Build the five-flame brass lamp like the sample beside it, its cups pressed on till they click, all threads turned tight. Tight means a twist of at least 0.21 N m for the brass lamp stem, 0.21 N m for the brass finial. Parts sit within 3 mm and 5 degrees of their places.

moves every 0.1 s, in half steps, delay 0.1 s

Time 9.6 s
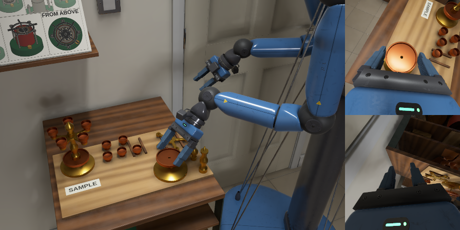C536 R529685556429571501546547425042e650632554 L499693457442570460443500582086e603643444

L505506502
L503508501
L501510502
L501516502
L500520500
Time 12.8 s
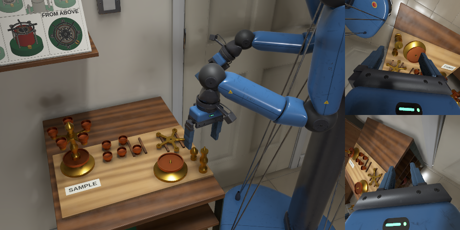C536 R530676557429571502531529590042e651631554 L527680458494600498417494444094e605643446

hold
hold
L502528499500502500460
L504556499500502500460
L504562499500500500460
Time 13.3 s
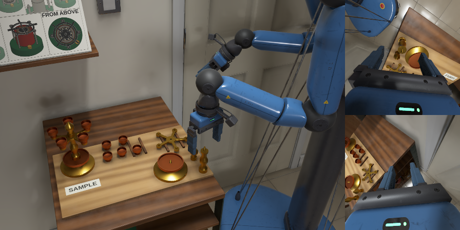C536 R530675557429571502523521595042e651631553 L529684458500600500421500439094e605643446

L502556499
L502550499
L500542500501500502466
L500524500
hold
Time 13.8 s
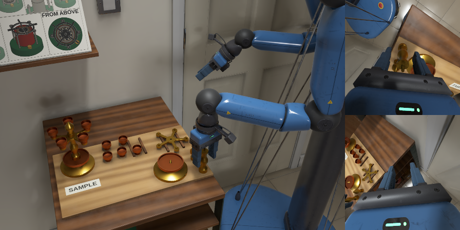C536 R529675557429571502523521595042e651631553 L529699458500600500421500439051e608643446

L500500500
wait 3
L500498500500500500460
L500500500500500500460
L500500500500500500460
L500500500500500500460
L500498500500500500472
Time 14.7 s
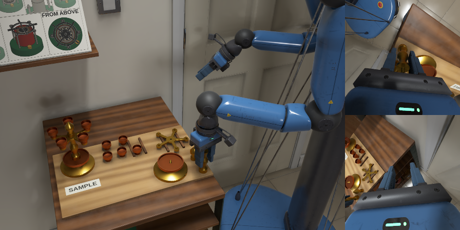C536 R530675557429571502523521595042e651631553 L529700458500600500421500439028e608643446

hold
hold
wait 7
L485470499501492504500
L468442501503484507500
L453430501502476512500
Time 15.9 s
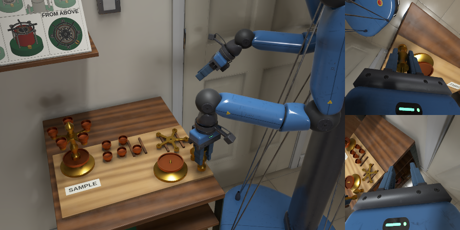C536 R530675557429571502523521595042e651631553 L527696458497600501423499436027e608643446

L441432501502470512500
L434444502503466507500
L434464502503464503500
L436488501502466495500
L442506501501468487500
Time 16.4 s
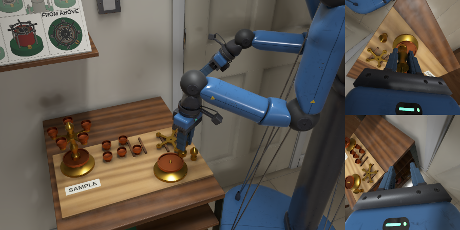C536 R530675557429571502523521595042e651631553 L510682458491600501446496416027e594644448

L455520500499474487500
L472524500498482490500
L487514501
R502498499
L502498499
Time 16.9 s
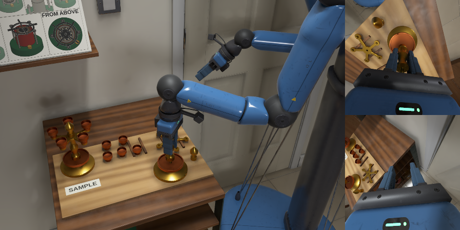C536 R529675557429571502523521595042e651631553 L501687458500600500462500408027e580642449

hold
hold
hold
L498500501
hold
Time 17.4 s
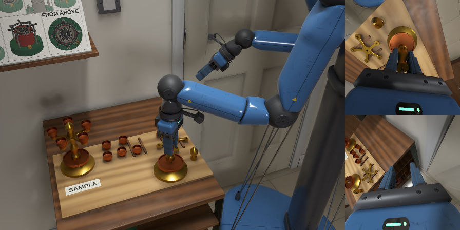C536 R529675557429571502523521595042e651631554 L501687458500600500461500408027e580642449

hold
hold
L502500499
L502502499
L502506499
L502508499
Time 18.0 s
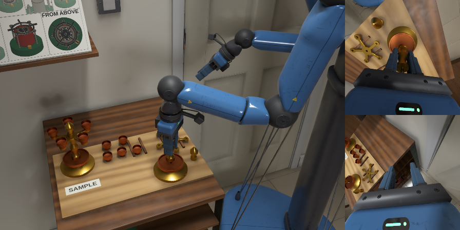C536 R529675557429571502523521595042e651631554 L501688458500600500461500408027e580642449

L502512499
L503514501
L500512500
hold
hold
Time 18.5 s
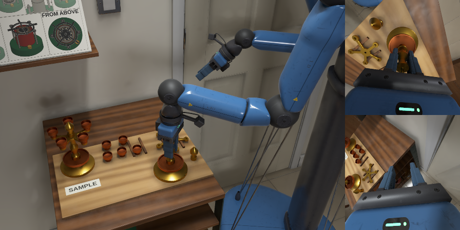C536 R530675557429571502523521595042e651631554 L502691458500600500461500408027e580642449

L500502500500542500500
L500502500500584500500
L500502500500598500500
L500502500500600500500
L500502500500600500500
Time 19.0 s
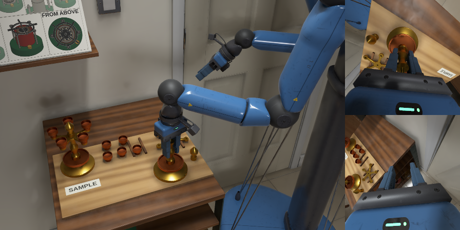C536 R530675557429571502523521595042e651631554 L501691458500600500417500445027e580642449

L503502501500600500500
L503502501500602500500
L503502501499602498500
L503502501500602500500
L504502500500600500500
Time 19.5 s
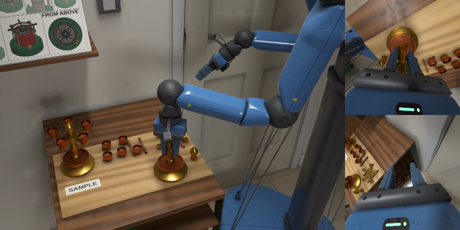C536 R529675557429571502523521595042e651631553 L501691458500600500407500536027e580642449

L504502500499600498500
L504502500500602500500
L504502500500602500500
L506502500500594500500
L506500500500558500500
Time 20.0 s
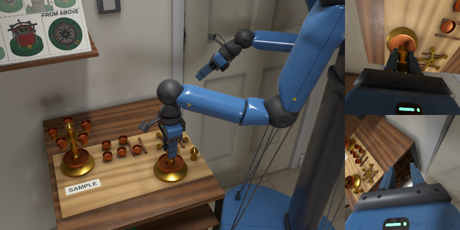C536 R529675557429571502523521595042e651631554 L501691458500600500474500597027e580642449

L506500498499522498500
hold
hold
L506502498499500498510
L506502498499500498509
hold
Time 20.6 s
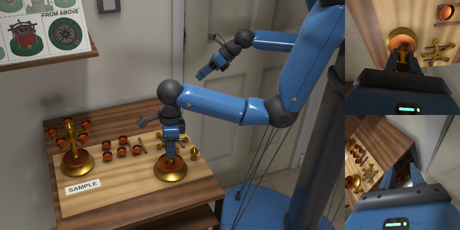C536 R529675557429571502523521595042e651631554 L501691459500600500491500600027e580642449

hold
L502500499500492500500
L500500500500454500500
L499498503500412500500
L499498503500394500500
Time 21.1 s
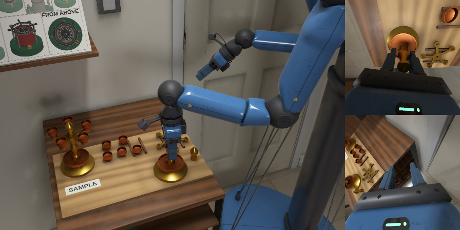C536 R530675557429571502523521595042e651631553 L502691458500600500476500597036e580642449

L500500500500392500500
L500500500500392500500
L500498500500390500500
L500498500500390500500
L500500500500392500500
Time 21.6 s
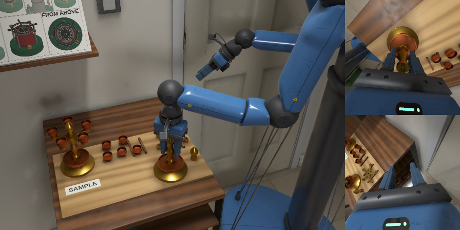C536 R530675557429571502523521595042e651631554 L501691458500600500404500529036e580642449

L500500500500390500500
L500500500499390498500
L500500500499392498500
L500498500500390500500
L500498500500390500500
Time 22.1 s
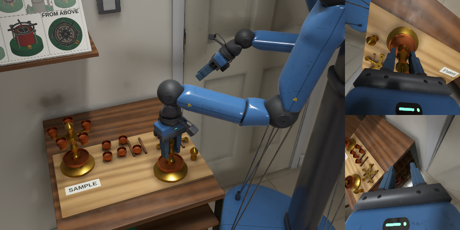C536 R530675557429571502523521595042e651631554 L501691458500600500426500433036e580642449

L500500500500390500500
L500500500500390500500
L500500500500392500500
L500498500500392500500
L500498500500390500500
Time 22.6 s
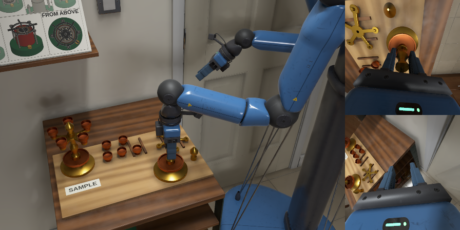C536 R530675557429571502523521595042e651631554 L501691458500600500521500402036e580642449

L500500500500390500500
L500500500500392500500
L498498501500390500500
L498498501500390500500
L500500500500392500500
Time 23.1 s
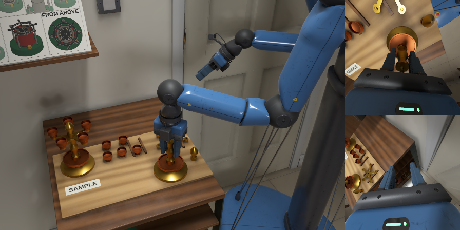C536 R530675557429571502523521595042e651631554 L501691458500600500595500470036e580642449

L500500500498390501500
L500500500498390501500
L500498500500392500500
L500498500500392500500
L500500500500398500500
